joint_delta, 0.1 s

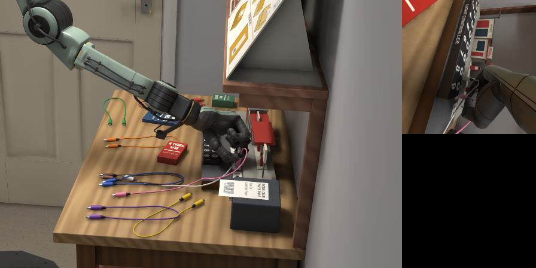R joints 22 17 52 63 -16 -136, 717 -219 60, 54 -60 -59, 75 66 1, 0, tips 22 42 129, 25 65 132, 8 53 81, -14 50 72. Torso joints 829. Camera 402 -1720 866, 12 89 -44, 99 -11 5

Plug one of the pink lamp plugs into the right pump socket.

R496490515481500521501t500504498i501496498m500500500r500500500
